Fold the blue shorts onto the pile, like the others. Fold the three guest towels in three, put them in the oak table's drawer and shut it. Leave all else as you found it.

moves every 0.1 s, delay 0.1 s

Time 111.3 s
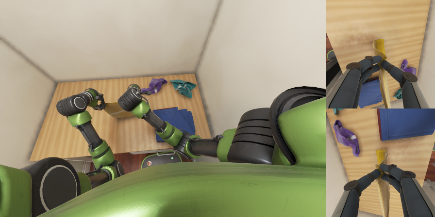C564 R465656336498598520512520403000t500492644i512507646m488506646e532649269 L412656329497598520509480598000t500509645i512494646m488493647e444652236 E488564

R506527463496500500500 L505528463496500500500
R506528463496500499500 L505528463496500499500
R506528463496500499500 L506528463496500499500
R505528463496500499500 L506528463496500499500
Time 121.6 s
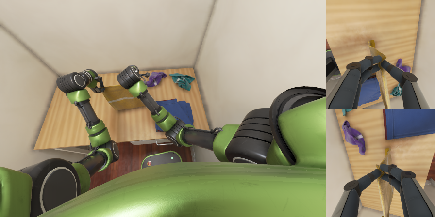C564 R462647360497597523511524403000t500493644i512507646m488506646e522643282 L409647354497597523510477597000t500509645i512494646m488493647e435648258 E488564

R505522472496500500500 L504522472496500500500
R505523473496500500500 L504522473496500499500
R505524474496500500500 L504523474496500499500
R504524474496500500500 L504524474496500499500
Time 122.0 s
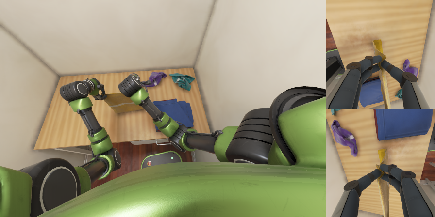C564 R463653353497598520511520403000t500493644i512507646m488506646e525645278 L410653346497598520510480598000t500509645i512494646m488493647e438650252 E488564

R505524475496500499500 L504524475497500500500
R504524475 L504524475497500500500
R504524475497500499500 L504524475496500500500
R504525475496500500500 L504525475496500500500
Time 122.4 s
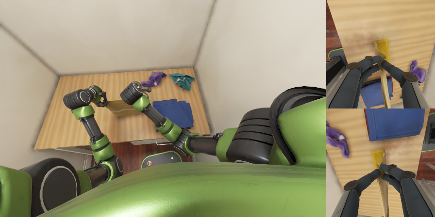C564 R464662344498599516512516402000t500493644i512507646m488506646e531648272 L411662338498599516509485598000t500509645i512494646m488493647e441652242 E488564

R504525475496500500500 L504525475496500500500
R505525475496500500500 L504525475496499500500
R505525475496500500500 L504524475496500499500
R505525475496500500500 L504524475
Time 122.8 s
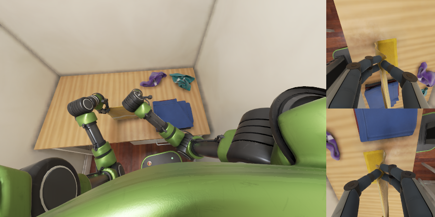C564 R465670337499599512511512401000t500493644i512507646m488506646e535650268 L412670330498599511509489599000t500509645i512494646m488493647e445652234 E488564

R504524475 L504524475497500499500
R504524475497499499500 L504524474497500500500
R504524475497500499500 L503524474497500500500t500471482
R504525475497500499500 L504524474497500500500
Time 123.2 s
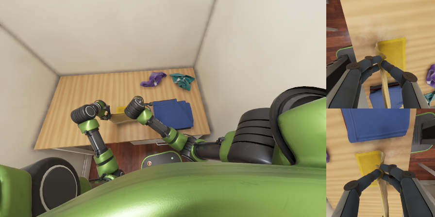C564 R466677330499600509512509401000t500493644i512507646m488506646e539651265 L413677323499600508509492599000t500509645i512494646m488493647e448652228 E488564

R504524475497500500500 L504525475497500500500
R504524475497500500500 L504525475497500500500
R504524475497500500500 L504525475497500500500
R504525474497500500500 L503524475497500500500
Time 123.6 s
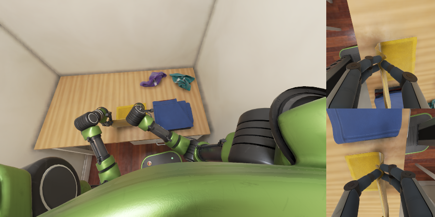C564 R467685321499600505512505401000t500493644i512507646m488506646e544652261 L414686315499600505509495599000t500509645i512494646m488493647e453651219 E488564

R504524475497500500500 L503523475497500500500
R504522478497500500500 L503521477497500500500
R503518481 L503518481
R503513486498500500500 L502513486498500500500
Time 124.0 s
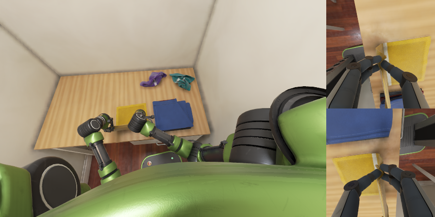C564 R468693314500600502512502401000t500493644i512507646m488506646e547652259 L415693307500600502509499600000t500508645i512494646m488493647e456650214 E488564

R503509490 L502508490
L501504494
R501502497
hold
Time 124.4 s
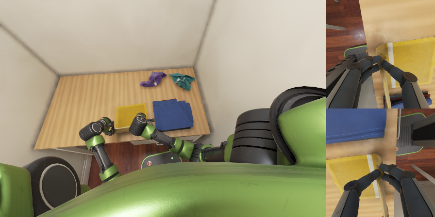C564 R468696311500600500512500401000t500493644i512507646m488506646e549652258 L415696304500600500509500600000t500508645i512494646m488493647e457649213 E488564

hold
hold
R501500501 L501500501
R500501503 L500501503
R500504507 L500504506
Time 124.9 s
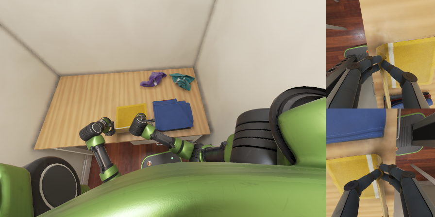C564 R468696311500600500512500401000t500493644i512507646m488506646e549652258 L415696304500600500509500600000t500508645i512494646m488493647e457649213 E488564

R499506512 L499507509
R498510517 L498511513
R498514521 L498514516
R498517522 L497516518
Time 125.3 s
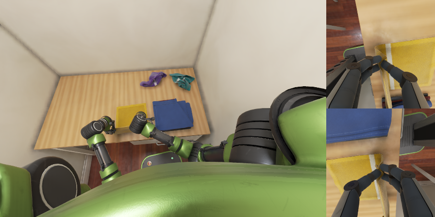C564 R468699316500600500512500401000t500493644i512507646m488506646e546652260 L415699308500600500509500600000t500508645i512494646m488493647e455650216 E488564

R498519522 L497518519
R498519521 L498519518
R498521520 L498520518
R498522519 L498522517
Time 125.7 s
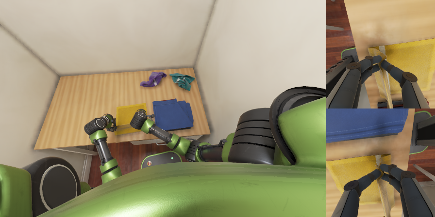C564 R467706323500600500512500401000t500493644i512507646m488507646e543652262 L414705314500600500509500600000t500508645i512494646m488493647e452651220 E488564

R498523517 L498523517
R499525516 L499525516
R500525514 L499525514
R500523511 L499523511
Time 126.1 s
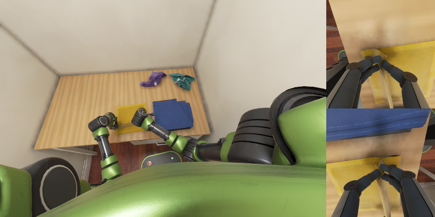C564 R466712328500600500512500401000t500493644i512507646m488506646e541651264 L413712319500600500509500600000t500508645i512494646m488493647e450652224 E488564

R501520507 L499519508
R501515504 L500514505
R501510502 L500510502
hold
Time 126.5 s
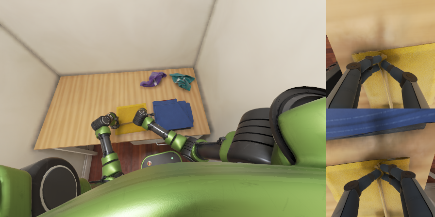C564 R466719330500600500512500401000t500493644i512507646m488507646e539651265 L413719322500600500509500600000t500508645i512494646m488493647e448652227 E488564

hold
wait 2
Rt500523486i500482490m500482490 Lt500474484i500519490m500521489
R500499500t500508494i500495496m500496496 L501500500t500490493i500505496m500506495
Rt500489500i500511500m500511500 Lt500509499i500488500m500490499
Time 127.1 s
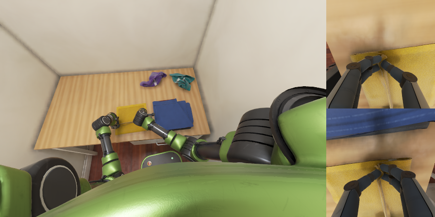C564 R466720331500600500512500401000t500493644i512507646m488507645e539651266 L413719322500600500509500600000t500509645i512493646m488492646e448652227 E488564

Rt500482502i500517501m500517501 Lt500516501i500483501m500484500
R501499500t500481503i500518502m500518502 Lt500518501i500482501m500482501
Rt500489502i500510501m500511501 Lt500511501i500490501m500489501
Rt500497500i500503500m500504500 Lt500504500m500496500
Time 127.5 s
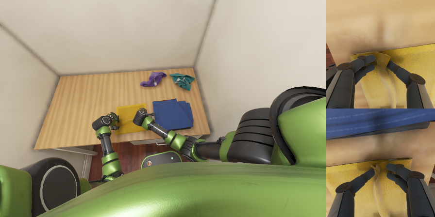C564 R466719331500600500512500401032t500475646i512524647m488524646e539651266 L413720322500600500509500600032t500525645i512476646m488476646e448652227 E488564

hold
Rm500499500 Lt500499500
R500499500 L500498500
R500499501 L500498501
R500498502 L500498502
hold
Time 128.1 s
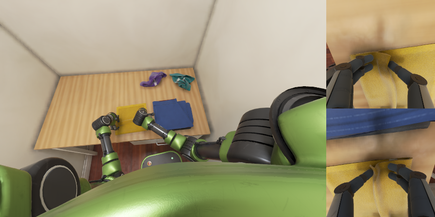C564 R466719331500600500512500401032t500475645i512524647m488524646e539651266 L413719323500600500509500600032t500525645i512476647m488476646e448652228 E488564

L501499501
R501499500
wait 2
R501498501 L500497501
R500495504 L500494503
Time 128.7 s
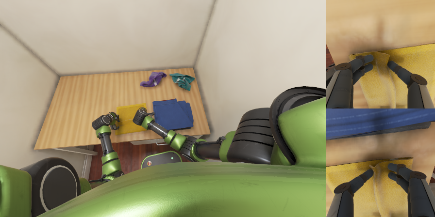C564 R466719332500600500512500401032t500475645i512524647m488524646e539651266 L413719323500600500509500600032t500525645i512476647m488476646e448652228 E488564

R500491508 L500490508
R499487513 L499487513
R498485520 L498485520500499500500
R497484526 L497484526
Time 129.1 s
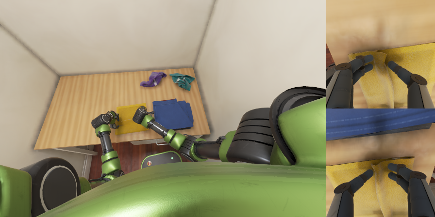C564 R465716335500600500512500401032t500475645i512524647m488524646e537650268 L412716326500600500509500600032t500525645i512476647m488476646e446652231 E488564

R496486532500499500500 L496486531500498500500
R495489535 L495489534500497500500
R494492537 L494492536500497500500
R493494538500499500500 L494493538500496500500
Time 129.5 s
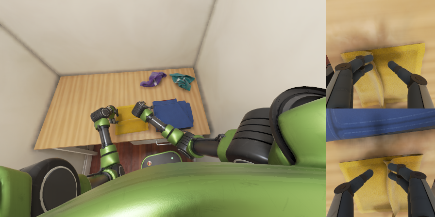C564 R464713343500600500512500401032t500475645i512524647m488524646e534649272 L411713334500600500507500600032t500525645i512476647m488476646e444652237 E488564

R494495538 L493494538501496500500
R494497538500499500500 L493496537501496500500
R494501537 L494501536501496500500
R494505535501498500500 L495506534
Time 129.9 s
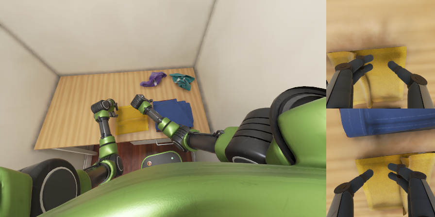C564 R462711355500600500513500401032t500475645i512524647m488524646e528646279 L409711346500600500503500600032t500525645i512476647m488476646e440651248 E488564

R495509530 L496510530500497500500
R496511524 L496511525
R498510517 L497509518500498500500
R500507511 L499506512
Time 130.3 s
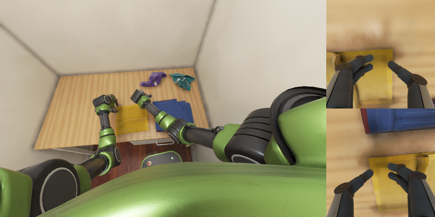C564 R460715366500600500515500401032t500475645i512524647m488524646e521640288 L407715357500600500499500600032t500525645i512476647m488476646e436648259 E488564

L500503506
R501501502
hold
hold
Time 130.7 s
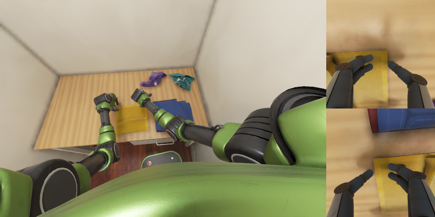C564 R460716368500600500515500401032t500475645i512524647m488524646e521639290 L407716360500600500499500600032t500525645i512476647m488476646e435647261 E488564

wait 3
R500499499
hold
hold
R500499499
hold
hold
R501500499 L501501499
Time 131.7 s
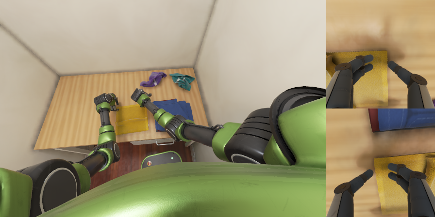C564 R459716368500600500515500401032t500475645i512524647m488524646e520639290 L407716360500600500499500600032t500525645i512476647m488476646e435647261 E488564

R501502499 L501502499
R502505499 L501505499
R502508499 L501507499
R502511499 L501511499
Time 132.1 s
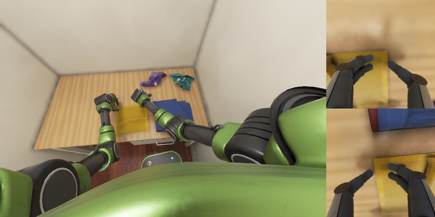C564 R459717368500600500515500401032t500475645i512524647m488524646e520639290 L406717360500600500499500600032t500525645i512476647m488476646e435647261 E488564

R502514498 L502514499
R502514498 L502514499
R502513498 L502512500
R501509499 L501509500
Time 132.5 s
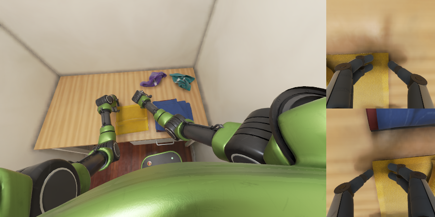C564 R460722368500600500515500401032t500475645i512524647m488524646e519638291 L407722359500600500499500600032t500525645i512476647m488476646e435647262 E488564

R501505499 L501505500
R501502500
L501501499
Li500501500
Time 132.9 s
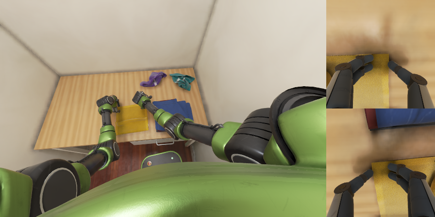C564 R460723368500600500515500401032t500475645i512524646m488524646e519638292 L407723360500600500499500600032t500525645i512476647m488476646e435647263 E488564

R501501499 Lm500500501
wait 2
Rt500504500i500496500m500495500 Lt500496500i500505500m500505500
hold
Rt500504500i500496500 Lt500496500i500505500m500505500
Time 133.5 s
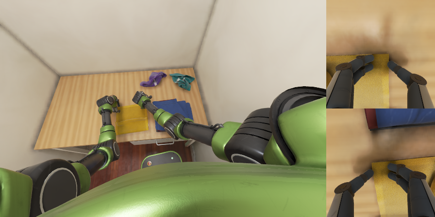C564 R459723368500600500515500401027t500478645i512522646m488521646e518638292 L407723360500600500499500600026t500522645i512479646m488479647e435647263 E488564

Rt500504500i500496500m500495500 Lt500496500i500505500m500505500
Rt500504500i500496500 Lt500496500i500505500m500505500
Rt500504500i500496500m500495500 Lt500496500i500505500m500505500
Rt500504500i500496500m500495500 Lt500496500i500505500m500505500
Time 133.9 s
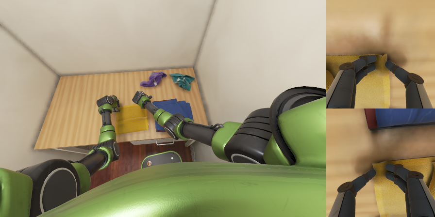C564 R459723368500600500515500401018t500482645i512518646m488517646e518638292 L407723360500600500499500600017t500518645i512484646m488483646e435647263 E488564

Rt500504500i500496500m500495500 Lt500496500i500505500m500505500
Rt500504500m500495500 Lt500496500i500505500m500505500
Rt500504500i500496500m500495500 Lt500496500i500505500m500505500
Rt500505500m500495500 Lt500495500i500505500m500506500
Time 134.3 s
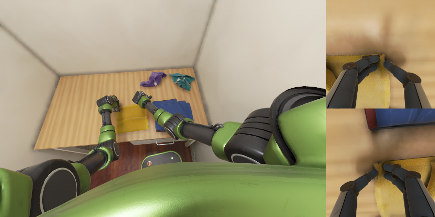C564 R459723368500600500515500401011t500486645i512514646m488514647e518638292 L407723360500600500499500600010t500515646i512489647m488486647e435647263 E488564

Rt500505500i500496501m500494500 Lt500495500i500505500m500501500
Rt500505500i500496501m500498499 Lt500499500i500505500m500501499
Rt500501499i500495500 Li500505500
Ri500494499 Li500506500
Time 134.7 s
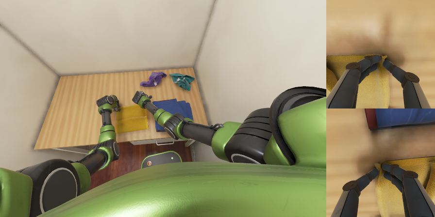C564 R459723369500600500515500401008t500488646i512511647m488514648e518638292 L407723360500600500499500600008t500514646i512493647m488486647e435647263 E488564

Ri500494499 Lt500499499i500506499
Ri500494500 Lt500493497i500505497m500505498
Rt500501500i500494500 Lt500481492i500512494m500513495
Ri500494500m500499500 Lt500472485i500519489m500521491
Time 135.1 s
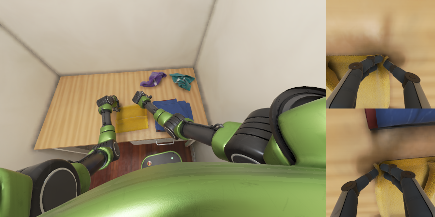C564 R459723369500600500515500401007t500486646i512507648m488514647e518638292 L407723360500600500499500600004t500513645i512497646m488486646e435647263 E488564

Lt500470482i500522487m500524489
Rt500513494i500490495m500490496 Lt500473483
Rt500524488i500482490m500481492 Lm500520490
Rt500530482i500476486m500475488
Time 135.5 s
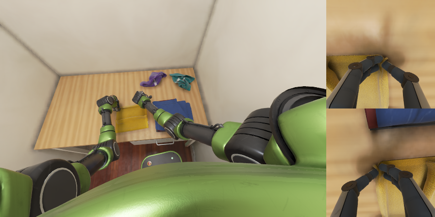C564 R459723368500600500515500401002t500489645i512505647m488512646e518638292 L407723360500600500499500600000t500510644i512497646m488490645e435647263 E488564

hold
Rt500526484
Rm500481490
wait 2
R502499499 L500498499
R502496498 L501495498
R502491497 L501490496
R502485495 L501484494
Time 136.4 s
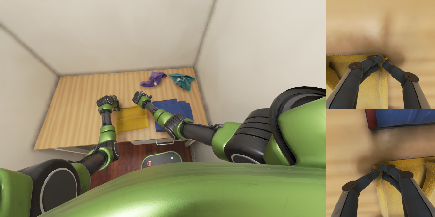C564 R460722368500600500515500401000t500490644i512505647m488508645e519638291 L407722359500600500499500600000t500510644i512497646m488490645e435647262 E488564

R502478492 L502478491
R503473489 L503473488
R504471485 L504471484
R504470482 L504470481
